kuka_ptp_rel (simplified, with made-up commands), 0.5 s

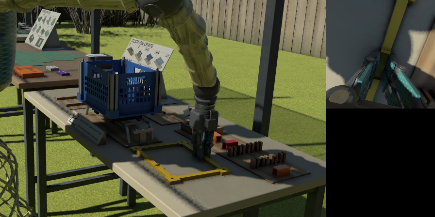R joints 98 54 47 98 -91 -53 -47, 707 -405 19, 0 -1 -100, 100 -3 0, 16. Torso joints 714. Base. Camera -112 -1554 562, 48 83 -27, 87 -49 5

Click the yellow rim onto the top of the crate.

PTP_REL {A1 1.65, A2 1.40, A3 1.68, A4 2.00, A5 -0.05, A6 -3.01, A7 0.39}
GRIP(0.0)
SET_torso({t1 10.9})
